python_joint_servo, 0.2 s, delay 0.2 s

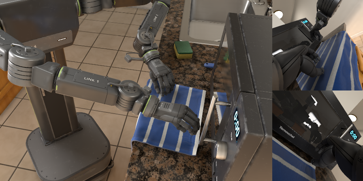R joints 90 -10 -110 44 17 -15 91, 705 204 972, 50 37 -78, 62 47 62, 26, tips 12 20 105, 18 59 105, 3 59 105, -10 59 102, -23 60 91. L joints 102 78 -120 133 11 -47 86, 504 259 931, 44 -5 -90, -89 11 -44, 25, tips 13 -21 104, 18 -59 105, 3 -58 105, -11 -59 102, -23 -61 92. Torso joints 666. Camera 1014 -197 1545, -61 42 -67, 55 83 2
right.servo_j([1.563, -0.183, -1.922, 0.763, 0.296, -0.262, 1.592])
right.gripper.move(0.026)
right.move_thumb(0.012, 0.020, 0.105)
right.move_index(0.018, 0.059, 0.105)
right.move_middle(0.003, 0.059, 0.105)
right.move_ring(-0.010, 0.059, 0.102)
right.move_little(-0.023, 0.060, 0.091)
left.servo_j([1.775, 1.362, -2.101, 2.321, 0.187, -0.817, 1.508])
left.gripper.move(0.025)
left.move_thumb(0.013, -0.021, 0.104)
left.move_index(0.018, -0.059, 0.105)
left.move_middle(0.003, -0.058, 0.105)
left.move_ring(-0.011, -0.059, 0.102)
left.move_little(-0.023, -0.061, 0.092)
torso.move(0.666)

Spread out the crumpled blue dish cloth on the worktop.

right.servo_j([1.635, 0.102, -1.880, 1.325, 0.440, -0.474, 1.429])
right.gripper.move(0.027)
right.move_little(-0.023, 0.061, 0.091)
left.servo_j([1.763, 1.359, -2.106, 2.316, 0.169, -0.814, 1.523])
left.gripper.move(0.045)
left.move_thumb(0.015, 0.000, 0.105)
left.move_little(-0.023, -0.060, 0.092)
